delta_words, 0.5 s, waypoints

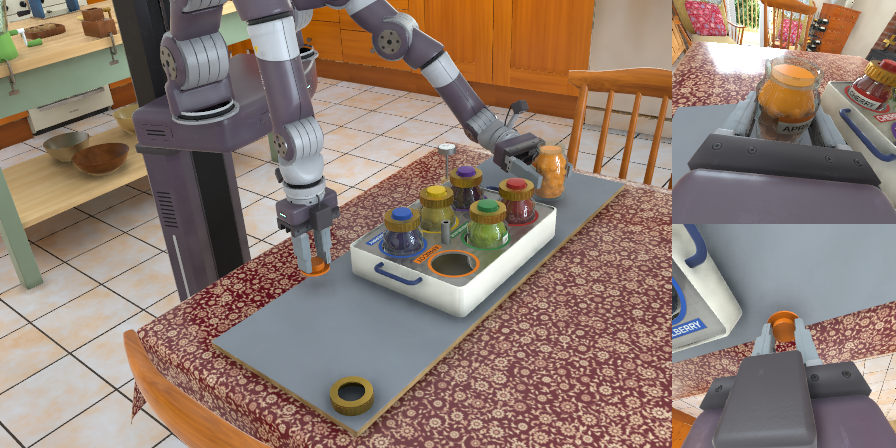R -95 594 960, 0 100 0, -77 0 -63, 31. L 376 586 1195, 46 18 -87, -88 1 -47, 69. Base. Camera 660, -5 48 88, 100 10 0

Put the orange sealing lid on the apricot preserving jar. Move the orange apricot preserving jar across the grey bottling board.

R right 42 up 48 away 69 ccw 23 close 12 L left 89 up 6 away 87 cw 5 close 11 B500500500
